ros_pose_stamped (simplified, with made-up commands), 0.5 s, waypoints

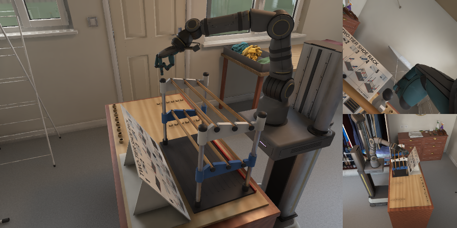R 540 -135 388, 24 8 -97, 97 2 25, 0, tips 18 37 67, 15 39 104, 5 36 63. Base. Camera 759 690 704, -25 -82 -51, -95 31 -2
pose: {position: {x: 0.5396, y: -0.1349, z: 0.3884}, orientation: {x: 0.691, y: 0.711, z: 0.115, w: 0.060}}
gripper: {position: 0.0000}
thumb: {thumb_x: 0.0180, thumb_y: 0.0368, thumb_z: 0.0675}
index: {index_x: 0.0150, index_y: 0.0388, index_z: 0.1042}
middle: {middle_x: 0.0048, middle_y: 0.0365, middle_z: 0.0625}
base: {forward: 0.0000, left: 0.0000, turn_left: 0.000}

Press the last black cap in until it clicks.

pose: {position: {x: 0.5390, y: -0.1346, z: 0.3630}, orientation: {x: 0.691, y: 0.711, z: 0.115, w: 0.061}}
thumb: {thumb_x: 0.0178, thumb_y: 0.0366, thumb_z: 0.0671}
index: {index_x: 0.0140, index_y: 0.0403, index_z: 0.1043}
middle: {middle_x: 0.0048, middle_y: 0.0365, middle_z: 0.0624}
base: {forward: 0.0000, left: 0.0001, turn_left: 0.000}
